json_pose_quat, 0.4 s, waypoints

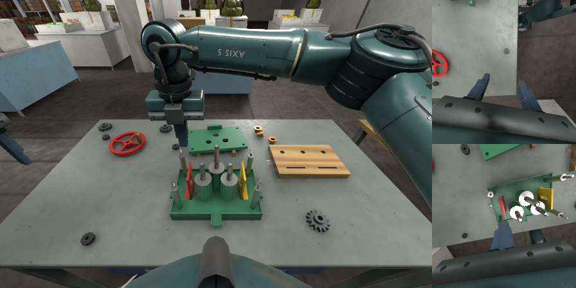R 425 80 1045, 0 0 -100, 1 -100 0, 0. L 300 381 1077, -1 1 -100, -96 27 1, 60. Base. Head 0 41. Camera 113 0 1307, 75 0 -66, 0 -100 0
{"right": {"position": [0.425, 0.080, 1.045], "rotation": [0.002, 1.000, 0.005, -0.001], "gripper": 0.000}, "left": {"position": [0.300, 0.381, 1.077], "rotation": [0.001, -0.603, 0.798, 0.006], "gripper": 0.060}, "base": [0.000, 0.000, 0.000], "head": [0.000, 0.719]}

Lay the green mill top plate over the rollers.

{"base": [0.007, -0.006, 0.000], "head": [0.003, 0.720]}
